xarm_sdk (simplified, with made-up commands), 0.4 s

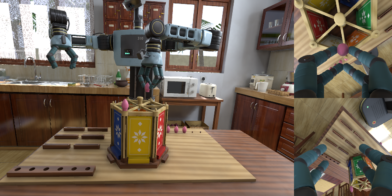R 444 -257 343, 10 13 -99, -82 57 0, 60, tips 19 -38 131, 19 38 131, -19 38 131, -19 -38 131. L 467 168 275, 5 -3 -100, -42 -91 0, 17, tips 19 16 131, 19 -17 131, -19 -6 127, -19 7 127. Base. Camera 1070 273 347, -96 -18 -20, -20 98 4
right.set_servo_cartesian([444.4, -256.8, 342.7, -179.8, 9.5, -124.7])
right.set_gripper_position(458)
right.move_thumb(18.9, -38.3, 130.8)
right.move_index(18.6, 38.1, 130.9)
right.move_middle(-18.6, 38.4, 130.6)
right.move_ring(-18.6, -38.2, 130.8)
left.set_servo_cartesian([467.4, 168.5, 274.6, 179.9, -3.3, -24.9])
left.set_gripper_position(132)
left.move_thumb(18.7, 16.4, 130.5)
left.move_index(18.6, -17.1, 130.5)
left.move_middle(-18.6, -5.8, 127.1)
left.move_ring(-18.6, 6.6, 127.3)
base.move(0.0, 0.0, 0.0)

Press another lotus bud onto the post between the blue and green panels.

right.set_servo_cartesian([444.5, -257.2, 342.5, -179.9, 9.5, -124.7])
right.set_gripper_position(462)
right.move_thumb(19.0, -38.8, 130.7)
right.move_index(18.6, 38.8, 130.7)
right.move_middle(-18.6, 39.2, 130.3)
right.move_ring(-18.6, -39.0, 130.6)
left.set_servo_cartesian([536.3, 68.5, 270.8, 179.9, -4.0, -24.9])
left.set_gripper_position(20)
left.move_thumb(18.7, 6.7, 127.3)
left.move_index(18.6, -1.1, 124.3)
left.move_middle(-18.6, -1.0, 124.5)
left.move_ring(-18.6, 1.2, 124.9)
base.move(0.0, 0.1, 0.0)
